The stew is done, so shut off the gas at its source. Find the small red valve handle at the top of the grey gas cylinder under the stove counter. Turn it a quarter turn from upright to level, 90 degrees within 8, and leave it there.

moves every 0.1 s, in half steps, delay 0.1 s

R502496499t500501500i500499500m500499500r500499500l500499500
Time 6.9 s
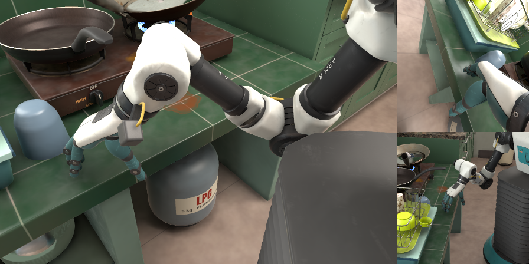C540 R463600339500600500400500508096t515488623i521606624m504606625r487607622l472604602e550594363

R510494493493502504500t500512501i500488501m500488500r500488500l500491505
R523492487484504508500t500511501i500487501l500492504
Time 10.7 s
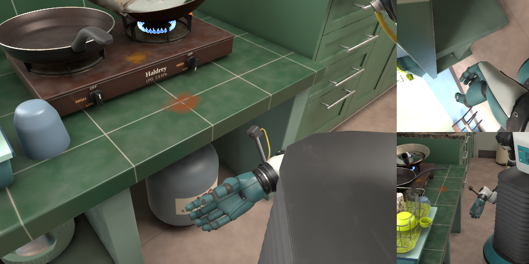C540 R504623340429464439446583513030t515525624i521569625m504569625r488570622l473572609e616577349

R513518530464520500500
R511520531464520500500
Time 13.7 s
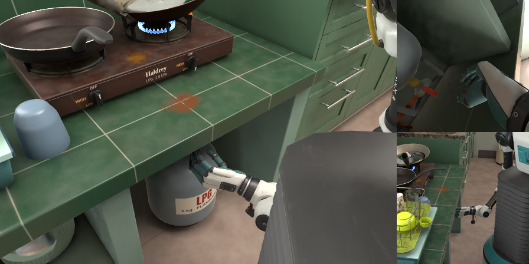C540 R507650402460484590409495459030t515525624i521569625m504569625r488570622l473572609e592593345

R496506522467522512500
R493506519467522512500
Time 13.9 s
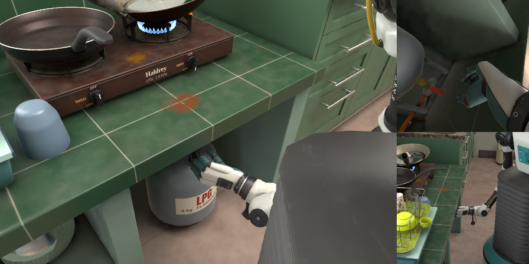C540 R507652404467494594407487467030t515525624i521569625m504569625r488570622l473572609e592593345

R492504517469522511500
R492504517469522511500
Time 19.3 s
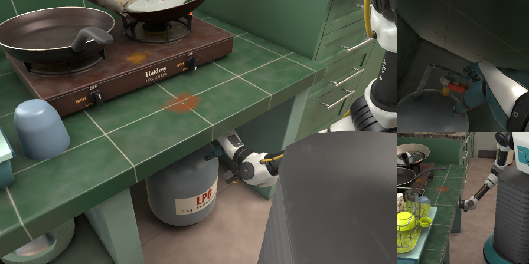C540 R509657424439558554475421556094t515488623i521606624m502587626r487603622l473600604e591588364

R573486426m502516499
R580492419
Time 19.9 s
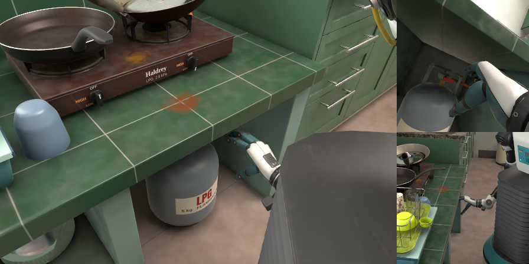C540 R530655402439558554475421556096t515487623i521605624m504606625r487607622l472602604e610582350

R513498487
hold
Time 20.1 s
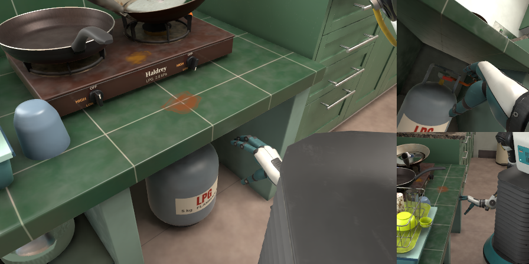C540 R533654400439557554475421556096t515487623i521605624m504606625r487607622l472602604e612581346

hold
hold
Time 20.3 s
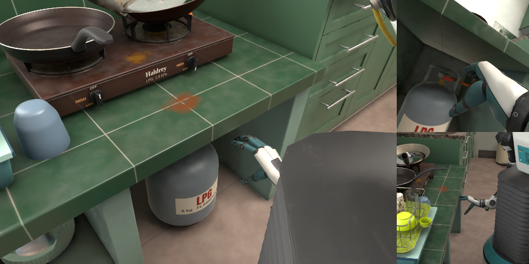C540 R533654399439557554475421556096t515487623i521605624m504606625r487607622l472602604e612581346

hold
hold
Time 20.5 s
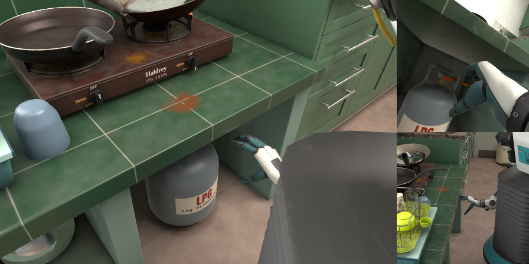C540 R533655399439558554475421556096t515487623i521605624m504606625r487607622l472602604e612581346

R499500498
hold
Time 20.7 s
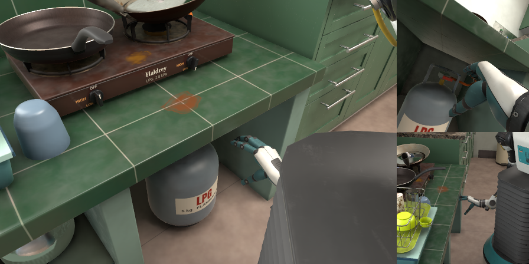C540 R533655400439558554475421556096t515487623i521605624m504606625r487607622l472602604e612581346

hold
hold
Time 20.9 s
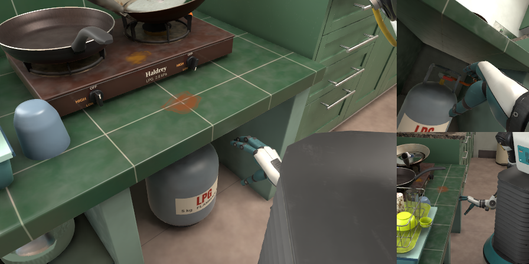C540 R533655399439558554475421556096t515487623i521605624m504606625r487607622l472602604e612581346

hold
hold
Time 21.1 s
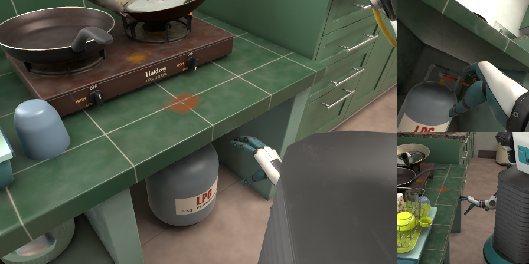C540 R533655399439558554475421556096t515487623i521605624m504606625r487607622l472602604e612581346

hold
hold
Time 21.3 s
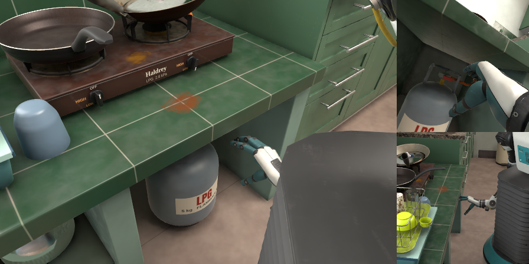C540 R533655399439558554475421556096t515487623i521605624m504606625r487607622l472602604e612581346

hold
hold
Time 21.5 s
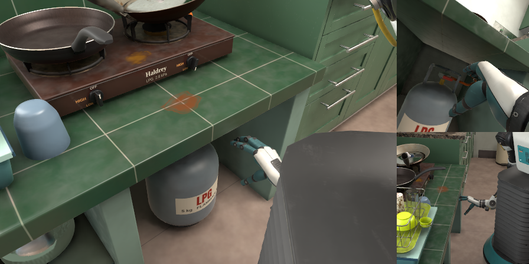C540 R533655399439558554475421556096t515487623i521605624m504606625r487607622l472602604e612581346

hold
hold
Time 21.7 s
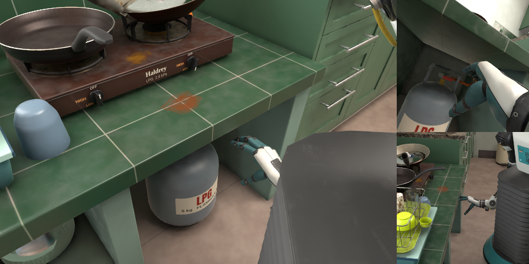C540 R533655399439558554475421556096t515487623i521605624m504606625r487607622l472602604e612581346

hold
hold
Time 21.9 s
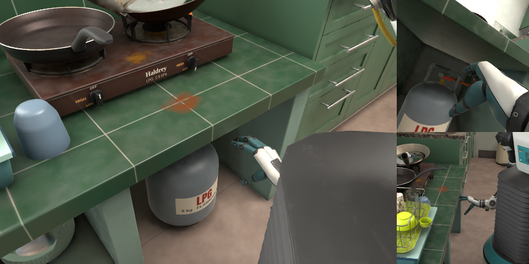C540 R533655399439558554475421556096t515487623i521605624m504606625r487607622l472602604e612581346

hold
hold
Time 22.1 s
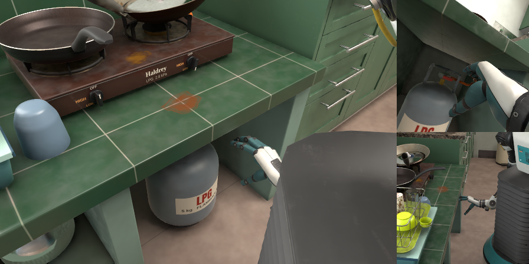C540 R533655399439558554475421556096t515487623i521605624m504606625r487607622l472602604e612581346

done
